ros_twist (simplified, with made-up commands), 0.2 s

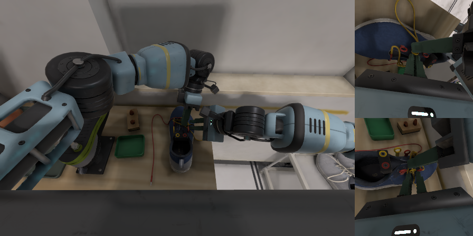R 458 -59 903, 42 59 -69, 88 -10 46, 14. L 466 -27 912, -43 19 -88, -90 -9 42, 3. Base. Head 0 54. Camera 164 0 1350, 59 0 -81, 0 -100 0

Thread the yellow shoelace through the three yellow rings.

right_twist: {linear: {x: -0.017, y: -0.017, z: 0.036}, angular: {x: -0.04, y: -0.02, z: 0.00}}
right_gripper: {position: 0.014}
left_twist: {linear: {x: 0.000, y: 0.031, z: 0.007}, angular: {x: 0.00, y: 0.00, z: 0.00}}
left_gripper: {position: 0.000}
cmd_vel: {linear: {x: 0.000, y: 0.000}, angular: {z: 0.00}}
head: {pan: 0.00, tilt: 0.00}
